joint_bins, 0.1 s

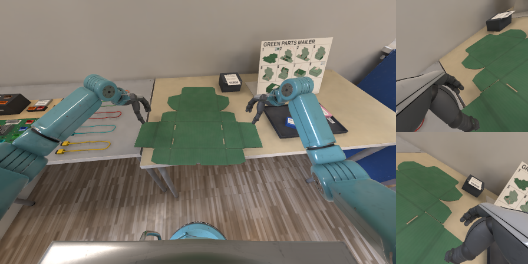R joints 48 26 -18 86 37 -84 20, 607 -251 875, -12 21 -97, 99 2 -11, 73, tips 15 3 125, 21 91 126, 4 91 125. L joints 61 42 -47 86 54 -70 34, 608 249 876, -12 -21 -97, -99 2 12, 73, tips 15 -3 125, 21 -91 126, 4 -91 125. Torso joints 268. Base. Head 0 52. Camera 159 0 1316, 62 0 -79, 0 -100 0

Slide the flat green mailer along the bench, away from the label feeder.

128 128 128 129 128 128 128 194 128 128 128 128 128 128 128 128 128 128 128 128 129 128 128 128 194 128 128 128 128 128 128 128 128 128 128 128 128 128 128 128
